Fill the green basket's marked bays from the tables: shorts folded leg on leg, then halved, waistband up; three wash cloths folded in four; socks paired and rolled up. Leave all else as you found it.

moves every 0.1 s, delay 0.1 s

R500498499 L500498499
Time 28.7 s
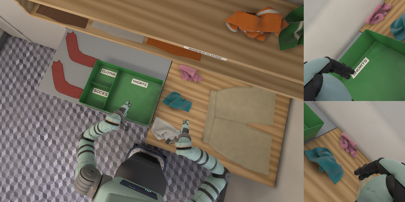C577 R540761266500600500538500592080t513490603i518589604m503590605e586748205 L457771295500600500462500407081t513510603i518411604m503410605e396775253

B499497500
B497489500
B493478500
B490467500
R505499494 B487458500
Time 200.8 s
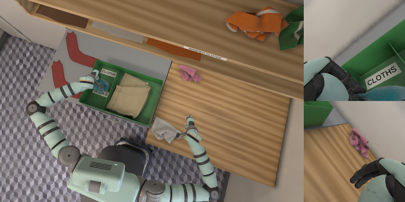C577 R553786278500600500523500597044t513511604i518567605m504568605e572750185 L406786356500600500497500400000t506472604i518462604m503456607e344728292

L504509510
L505509510
L504509509
L504509509
L504510508e511505507
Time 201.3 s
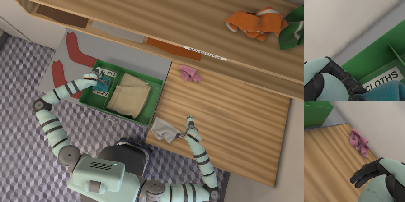C577 R553786278500600500523500597044t513511604i518567605m504568605e572750185 L409791363500600500497500400000t506472604i518462604m503456607e349732296

L503510508
L503509507
L502508506
L502508506
L502507505
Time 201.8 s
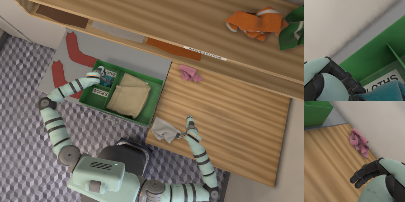C577 R553786278500600500523500597044t513511604i518567605m504568605e572750185 L411798368500600500497500400000t506472604i518462604m503456607e354736299

L502504503
hold
hold
hold
hold
hold
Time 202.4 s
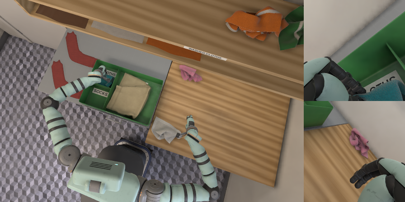C577 R553786278500600500523500597044t513511604i518567605m504568605e572750185 L412801370500600500497500400000t506472604i518462604m503456607e355737300

L500501501
L501503504
L501505505
L501506505
L501506505
L501506505
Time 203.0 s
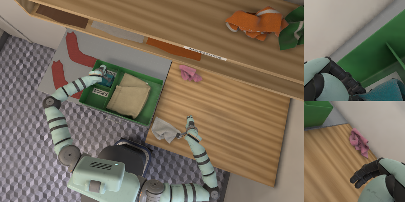C577 R553786278500600500523500597044t513511604i518567605m504568605e572750185 L413803372500600500497500400000t506472604i518462604m503456607e357739301

L501507505
L502507505499500500500
L502507505497501500500
L502507505496501500500
L502507505496501500500
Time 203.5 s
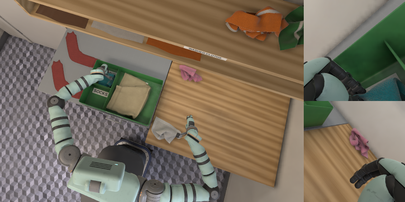C577 R553786278500600500523500597044t513511604i518567605m504568605e572750185 L414808376500600498497498400000t506472604i518462604m503456607e362743302

L501507504496502500500
L501507503497502500500
L501506503497501500500
hold
hold
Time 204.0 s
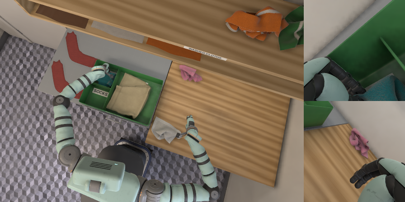C577 R553786278500600500523500597044t513511604i518567605m504568605e572750185 L415813378499600490494490401000t506472604i518462604m503457607e367746304

hold
L499499498t509470488i497515492m501514493
L499499497t508477491i498509495m501509494
Lt507493498i500492502m500494499
L499498497t506508500i501481502m500487499
Lt506512500i499483500m499485498
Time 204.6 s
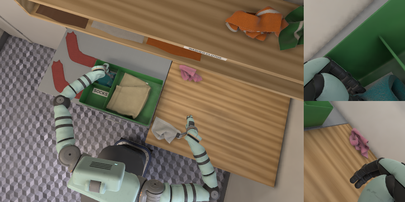C577 R553786278500600500523500597044t513511604i518567605m504568605e572750185 L415813378499599490494490401002t507471604i518459605m504454607e367746304

L499498497t505513500i498482498m499486497
L500497497t502507500i499490499m500491499
L500497498t500502500i500496500m500493500
L499497499
L499497498m500497500
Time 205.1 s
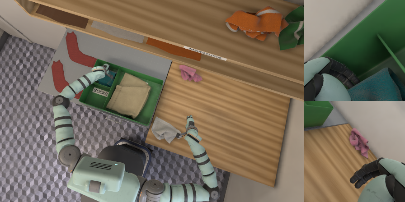C577 R553786278500600500523500597044t513511604i518567605m504568605e572750185 L415813377499599490494490401034t513484604i517437605m503438605e366746304

L499496498t500499500
L499496498m500501500
L499494498m500503500
L499491498
L500487498
